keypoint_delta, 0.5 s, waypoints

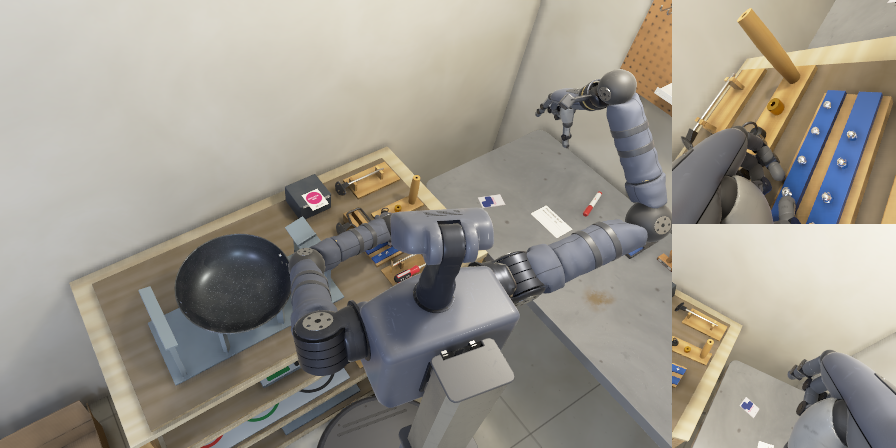R 550 918 1039, 0 100 0, -35 0 94, 72, tips 15 -12 123, 15 106 124, 6 44 74, -10 40 66, -21 39 59. L 204 1448 1093, 0 100 1, -6 1 -100, 8, tips 17 -31 107, 18 -64 108, 6 -44 74, -10 -40 66, -22 -39 60. Base. Camera 1478, 1 78 62, 100 -2 0

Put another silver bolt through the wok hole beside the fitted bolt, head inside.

R500500500498500504501500496t500500500i500500500m500500500r500500500l500500500 L500500500500500507499500494t500499500i501510500m500500500r500500500l500500500 B500500500
